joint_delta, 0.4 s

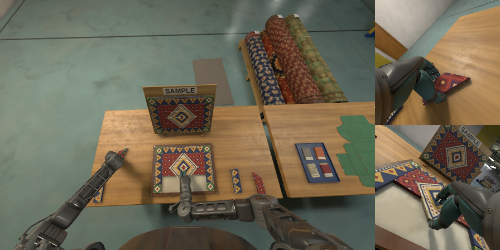R joints 8 17 -100 88 -44 -81 109, 180 27 837, 20 1 -98, 98 3 20, 55, tips 14 11 125, 23 81 125, 6 81 125, -10 42 57. L joints -14 45 -25 85 -6 -59 109, 330 495 816, 0 0 -100, -40 -92 0, 47, tips 15 -15 124, 24 -76 125, 6 -76 125, -10 -40 66. Torso joints 599. Base. Head 0 69. Camera 216 0 1737, 36 0 -93, 0 -100 0

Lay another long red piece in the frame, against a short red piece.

R488566518592512434522501t501500500i500501500m500502500r500499508 L485520510539514480496483t501484498i499508499m500507499r500500496 B500500500
